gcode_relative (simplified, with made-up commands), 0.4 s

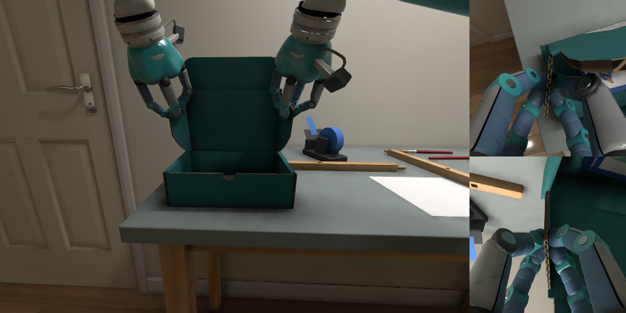R 551 -101 960, 54 5 -84, 44 83 33, 2, tips 0 -7 122, 7 0 122, 0 8 123, -7 0 122. L 561 114 959, 53 -12 -84, 34 -88 34, 2, tips 0 7 123, 7 0 122, 0 -8 123, -6 0 123. Base. Head 0 16. Camera 172 0 980, 96 0 -28, 0 -100 0

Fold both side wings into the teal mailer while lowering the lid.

T1 G91 G1 X-10.6 Y9.8 Z-7.5 A6.0 B-6.3 C-14.6 S0.0
T1 M100 (index) -0.2 -1.0 0.0
T1 M100 (ring) -0.2 -1.0 0.2
T2 G91 G1 X-11.2 Y-8.2 Z-8.1 A-6.4 B-5.3 C14.7 S0.0
